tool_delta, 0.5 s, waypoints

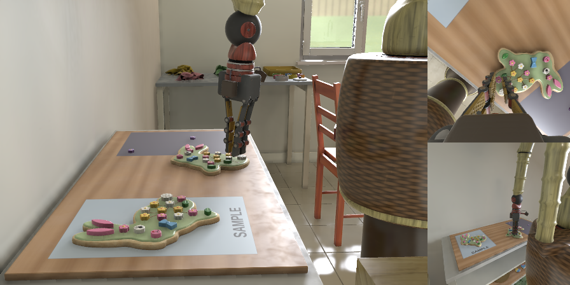R 48 282 1043, -7 100 4, -77 -8 64, 15. Base. Camera 353, 0 25 97, 100 1 0

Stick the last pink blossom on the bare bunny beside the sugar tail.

R481501502501499503495
